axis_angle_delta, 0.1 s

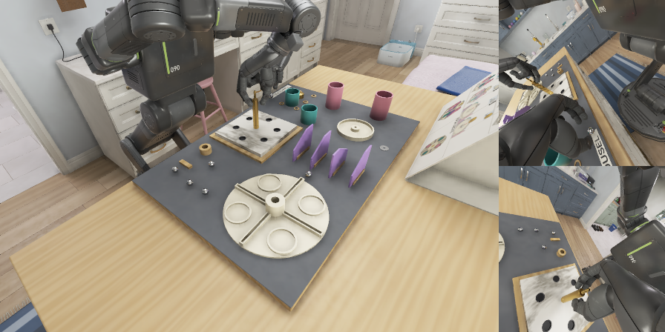R 419 1 1004, 0 1 -100, -78 -62 0, 17, tips 16 30 124, 24 62 125, 7 62 125, -10 43 56, -22 42 51. L 315 205 934, 0 0 -100, 0 100 0, 30, tips 15 -24 124, 24 -70 125, 6 -69 125, -10 -40 66, -21 -39 60. Base. Camera 842 -496 1341, -51 55 -66, 76 65 -5

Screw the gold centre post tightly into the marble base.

right position: -0.2 0.1 0.1; rotation: -0.01 0.00 1.00 32.6; gripper: 1.6; thumb: 0.0 -0.1 0.0; index: 0.0 0.0 0.0; middle: 0.0 -0.2 0.0; ring: 0.0 0.0 0.0; little: 0.0 0.0 0.0
left position: -0.1 0.0 0.0; rotation: 0.77 -0.52 -0.37 0.1; gripper: 3.0; thumb: 0.0 0.0 0.0; index: 0.0 0.0 0.0; middle: 0.0 0.0 0.0; ring: 0.0 -0.1 0.0; little: 0.0 0.0 0.1
base: 0.0 0.0 0.0
